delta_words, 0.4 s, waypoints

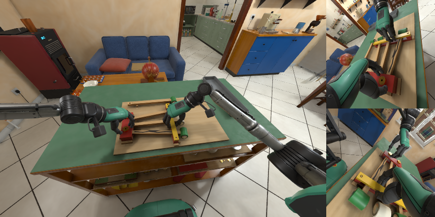R 57 430 317, -5 100 -1, -99 -5 -15, 18, tips 15 31 124, 23 64 125, 6 64 125, -10 43 56, -22 42 51. L -160 410 281, 3 100 2, -68 3 -74, 36, tips 15 -21 124, 23 -72 125, 6 -73 126, -10 -40 66, -21 -39 60. Base. Head -8 37. Camera 483, 1 71 71, 100 -2 0

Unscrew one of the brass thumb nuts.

R down 1 tipaway 0 close 15t501510497i499493498m500495498r500500500l500500500 L left 2 away 4 tipaway 1 cw 22 close 1t500500500i500500500m500500500r500500499l500500500 B500500500
